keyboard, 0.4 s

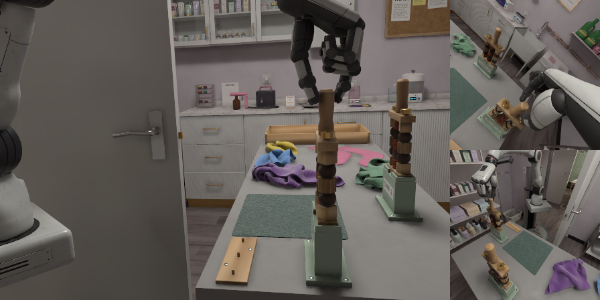R 182 48 701, -1 100 0, 100 1 4, 13, tips 10 43 176, 31 90 178, 9 63 99, -14 59 88, -31 58 79. Base. Camera 1187, -1 20 98, 100 5 0

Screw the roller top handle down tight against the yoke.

> x13 thumb 3 13 -1 index -2 -12 -2
